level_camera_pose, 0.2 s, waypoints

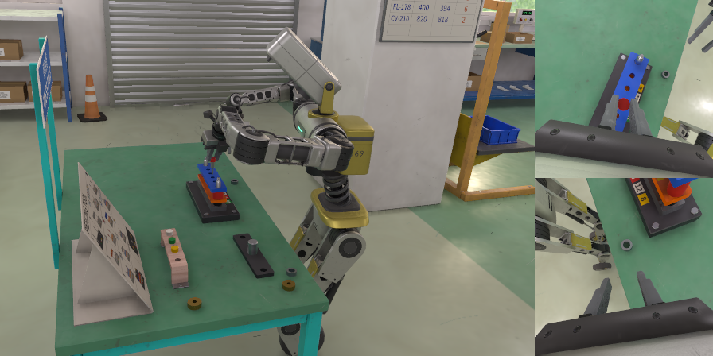R -83 758 1995, 9 89 -46, -98 0 -19, 46. L -151 668 1688, -24 87 43, 87 0 48, 20. Base. Camera 861, 2 40 92, 100 -6 0
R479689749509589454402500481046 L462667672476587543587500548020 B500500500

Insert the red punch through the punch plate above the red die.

R479690748509589455402500480046 L462668674476587543588500548000
